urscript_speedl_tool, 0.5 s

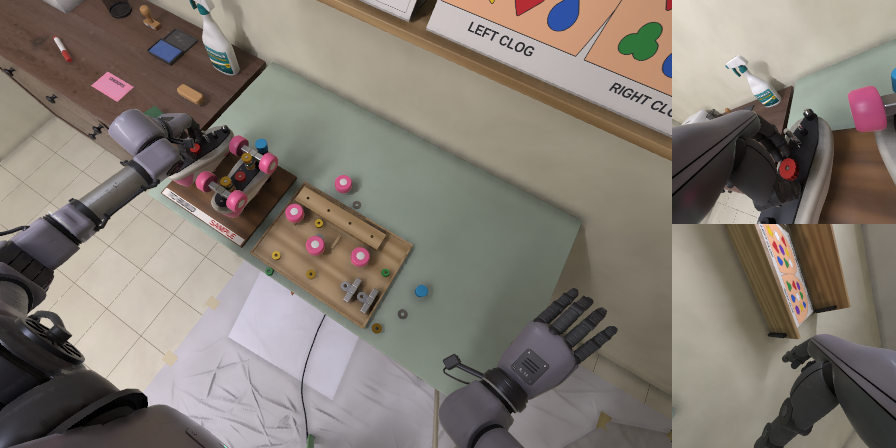R 369 570 44, 82 44 37, 18 -80 57, 96, tips 15 -12 123, 26 105 124, 5 106 125, -16 106 122, -40 102 103. L -370 730 499, 1 100 0, 0 0 -100, 35, tips 15 -21 124, 23 -70 125, 5 -71 125, -12 -42 60, -27 -39 54. Base. Head 33 69. Camera 869, 0 93 36, 100 0 0

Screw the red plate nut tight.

speedl(in_tool([0.000, 0.000, 0.000, 0.00, 0.00, 0.00]), a=5) # right
rq_move(0) # right
set_thumb([0.000, 0.000, 0.000]) # right
set_index([0.000, 0.000, 0.000]) # right
set_middle([0.000, 0.000, 0.000]) # right
set_ring([0.000, 0.000, 0.000]) # right
set_little([0.000, 0.000, 0.000]) # right
speedl(in_tool([0.001, 0.004, -0.011, 0.02, 0.00, -0.32]), a=5) # left
rq_move(168) # left
set_thumb([-0.001, -0.002, 0.001]) # left
set_index([0.000, 0.007, 0.002]) # left
set_middle([0.000, 0.003, 0.001]) # left
set_ring([0.001, 0.003, 0.010]) # left
set_little([0.001, 0.003, 0.010]) # left
set_base([0.000, 0.000, 0.000])
set_head([0.00, 0.00])
